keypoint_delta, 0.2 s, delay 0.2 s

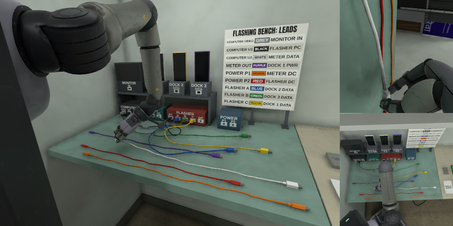R -208 323 653, -63 72 29, -42 0 -91, 3, tips 13 27 104, 14 48 105, 6 37 55, -8 35 49. Base. Camera 362, -2 33 95, 100 5 0

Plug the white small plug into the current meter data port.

R496480516517499522515499534t501506499i501494498m500500500r500500500 B500500500
